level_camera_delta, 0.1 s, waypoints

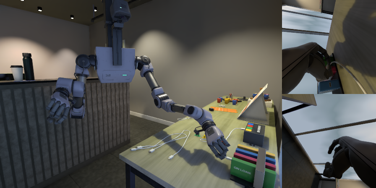R -358 209 543, -32 73 -60, 77 -18 -62, 16, tips 16 25 108, 23 68 109, 5 44 74, -11 40 66, -27 38 59. L 372 379 572, 54 69 -47, 56 12 82, 0, tips 16 -39 108, 21 -50 109, 5 -43 72, -11 -40 64, -27 -38 58. Base. Camera 1239, 0 16 99, 100 0 0

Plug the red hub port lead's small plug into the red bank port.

R502499499500500500499t500500500i500500500m500499500r500500500l500500500 L509495492499500499501t503479487i499519485m500500496r500500497l500500497 B500500500
